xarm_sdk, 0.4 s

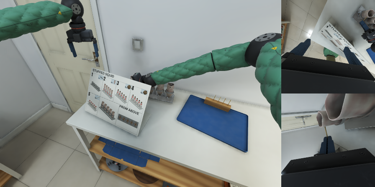R 909 78 122, 56 69 -47, -17 -46 -87, 2. L 806 300 374, 0 0 -100, 0 -100 0, 110. Base. Camera 152 3 636, 77 0 -63, 0 -100 0
right.set_servo_cartesian([909.3, 77.9, 121.7, -118.2, -7.8, -34.8])
right.set_gripper_position(12)
left.set_servo_cartesian([805.7, 299.7, 374.1, -180.0, 0.1, 0.0])
left.set_gripper_position(850)
base.move(0.0, 0.0, 0.0)

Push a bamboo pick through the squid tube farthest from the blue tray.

right.set_servo_cartesian([932.8, 68.8, 121.2, -118.2, -7.8, -34.9])
right.set_gripper_position(0)
left.set_servo_cartesian([805.8, 300.0, 374.0, -179.9, 0.0, 0.0])
